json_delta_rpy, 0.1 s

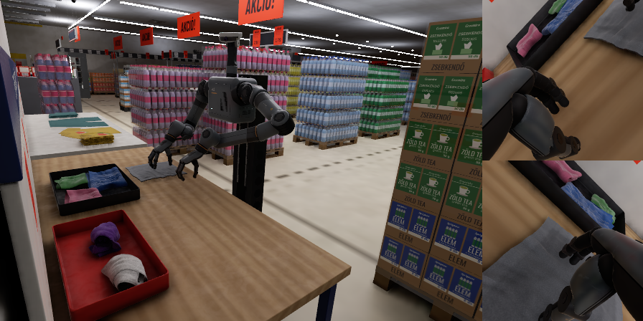R 461 -54 49, 0 -1 -100, 100 9 0, 83, tips 17 -2 124, 28 97 126, 6 99 125, -17 97 121. L 434 198 56, 0 0 -100, -97 25 0, 46, tips 17 -15 124, 26 -78 125, 6 -78 125, -15 -78 121. Base. Camera 1034 1365 537, -59 -75 -29, -79 61 4

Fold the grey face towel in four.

{"right": {"position": {"x": -5.1, "y": -12.7, "z": 0.7}, "rotation": {"roll": 0.0, "pitch": -0.1, "yaw": 0.9}, "grip": 0.84, "thumb": {"thumb_x": -0.2, "thumb_y": -1.4, "thumb_z": -1.5}, "index": {"index_x": -0.9, "index_y": -2.5, "index_z": -0.6}, "middle": {"middle_x": 0.0, "middle_y": -2.3, "middle_z": 0.0}, "ring": {"ring_x": 0.2, "ring_y": -2.1, "ring_z": 0.0}}, "left": {"position": {"x": -3.8, "y": -12.1, "z": -1.0}}}
